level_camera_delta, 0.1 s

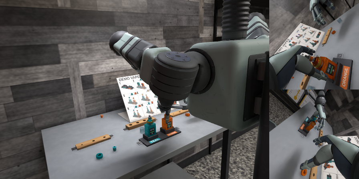R 314 317 942, 0 100 1, -97 0 -26, 78, tips 13 -6 104, 20 85 105, 6 84 105, -9 34 55. L 141 357 838, 2 95 30, -6 31 -95, 78, tips 12 6 104, 20 -85 106, 5 -85 105, -9 -34 55. Base. Camera 451, -2 24 97, 100 7 0

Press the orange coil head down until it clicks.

R500500500t500501500m500500500r500500500 L501500499500500500499t500500500i500501500m500501500r500500500 B500500500
